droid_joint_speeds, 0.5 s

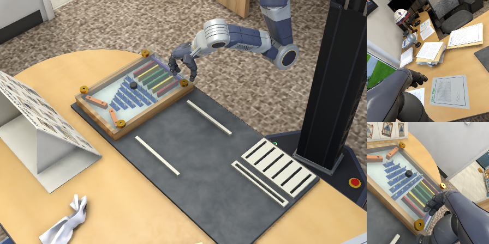R joints 69 -7 -47 127 -40 -103 53, 279 -388 114, 0 0 -100, -4 -100 0, 46, tips 15 17 125, 24 78 126, 6 78 126, -10 41 65, -22 39 59. L joints 74 82 -32 115 83 -115 29, 371 334 413, 0 0 -100, -100 0 0, 96, tips 15 12 123, 21 -106 124, 4 -106 125, -13 -107 122, -28 -104 102. Torso joints 555. Base. Camera 1179 297 1189, -52 -40 -76, -58 82 -4

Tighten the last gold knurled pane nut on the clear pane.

[-0.21, 0.09, -0.10, 0.23, 0.29, 0.00, -0.59, 0.00, 0.002, -0.041, -0.003, 0.000, 0.039, -0.001, 0.000, 0.041, 0.001, 0.000, 0.000, 0.000, 0.000, 0.000, 0.000, 0.00, 0.00, 0.00, 0.00, 0.00, 0.00, 0.00, 0.00, 0.000, 0.000, 0.000, 0.000, 0.000, 0.000, 0.000, 0.000, 0.000, 0.000, 0.000, 0.000, 0.000, 0.000, 0.000, 0.000, 0.000, 0.000, 0.000]
